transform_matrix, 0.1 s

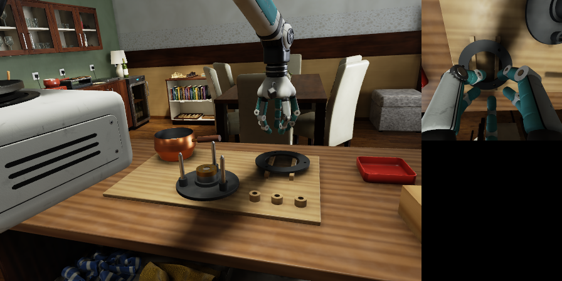R 763 -57 144, 0 1 -100, 67 75 0, 43, tips 0 -29 147, 28 -9 146, 17 24 146, -17 24 146, -28 -9 146. Base. Camera -24 -320 393, 80 50 -32, 51 -86 -7
matrix: -0.747 0.665 -0.003 0.763 0.665 0.747 0.005 -0.057 0.006 0.002 -1.000 0.144; gripper: 0.043; thumb: 0.000 -0.029 0.147; index: 0.028 -0.009 0.146; middle: 0.017 0.024 0.146; ring: -0.017 0.024 0.146; little: -0.028 -0.009 0.146
base: 0.000 0.000 0.000

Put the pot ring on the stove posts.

matrix: -0.736 0.677 0.003 0.775 0.677 0.736 -0.003 -0.071 -0.004 0.000 -1.000 0.118; gripper: 0.058; thumb: 0.000 -0.038 0.147; index: 0.036 -0.012 0.146; middle: 0.022 0.031 0.146; ring: -0.022 0.031 0.146; little: -0.036 -0.012 0.146
